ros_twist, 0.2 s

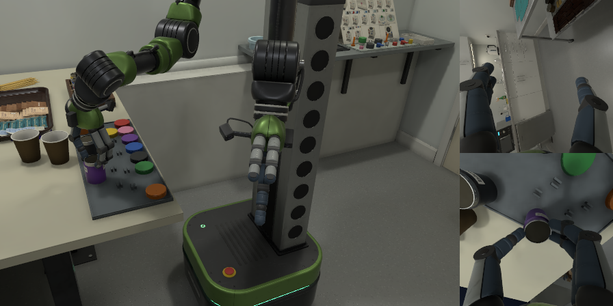R 538 145 820, 0 0 -100, -60 80 0, 36, tips 0 -26 145, 12 27 146, -12 27 146. L 323 600 952, 48 75 -46, -25 -38 -89, 126, tips 0 75 145, 12 -74 147, -12 -74 147. Base. Camera 573 1020 1306, -36 -79 -50, -91 41 3

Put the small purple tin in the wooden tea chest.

right_twist: {linear: {x: 0.000, y: -0.001, z: 0.010}, angular: {x: 0.00, y: 0.00, z: 0.00}}
right_gripper: {position: 0.020}
right_thumb: {thumb_x: 0.000, thumb_y: 0.000, thumb_z: 0.000}
right_index: {index_x: 0.000, index_y: -0.005, index_z: -0.001}
right_middle: {middle_x: 0.000, middle_y: -0.005, middle_z: -0.001}
left_twist: {linear: {x: 0.000, y: 0.000, z: 0.000}, angular: {x: 0.00, y: 0.00, z: 0.00}}
left_gripper: {position: 0.126}
left_thumb: {thumb_x: 0.000, thumb_y: 0.000, thumb_z: 0.000}
left_index: {index_x: 0.000, index_y: 0.000, index_z: 0.000}
left_middle: {middle_x: 0.000, middle_y: 0.000, middle_z: 0.000}
cmd_vel: {linear: {x: 0.000, y: 0.000}, angular: {z: 0.00}}
